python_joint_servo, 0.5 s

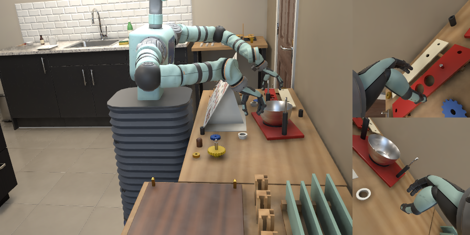R joints 15 87 -14 119 85 -62 46, 449 -370 147, 0 0 -100, 98 19 0, 32, tips 12 17 104, 20 62 106, 5 61 106. L joints 76 54 -81 93 65 -64 87, 590 179 71, 0 0 -100, -100 4 0, 69, tips 13 2 104, 20 -81 105, 6 -80 105. Torso joints 263. Base. Camera 353 -1566 605, -15 92 -36, 99 13 -7
right.servo_j([0.269, 1.522, -0.241, 2.079, 1.481, -1.090, 0.805])
right.gripper.move(0.032)
right.move_thumb(0.012, 0.017, 0.104)
right.move_index(0.020, 0.062, 0.106)
right.move_middle(0.005, 0.061, 0.106)
left.servo_j([1.324, 0.941, -1.421, 1.615, 1.127, -1.111, 1.520])
left.gripper.move(0.069)
left.move_thumb(0.013, 0.002, 0.104)
left.move_index(0.020, -0.081, 0.105)
left.move_middle(0.006, -0.080, 0.105)
torso.move(0.263)
base.move(0.000, 0.000, 0.000)

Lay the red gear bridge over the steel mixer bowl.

right.move_thumb(0.013, 0.017, 0.105)
right.move_index(0.020, 0.061, 0.106)
left.servo_j([1.303, 0.924, -1.424, 1.595, 1.099, -1.095, 1.521])
left.move_thumb(0.013, 0.000, 0.104)
left.move_index(0.020, -0.079, 0.105)
left.move_middle(0.005, -0.079, 0.105)
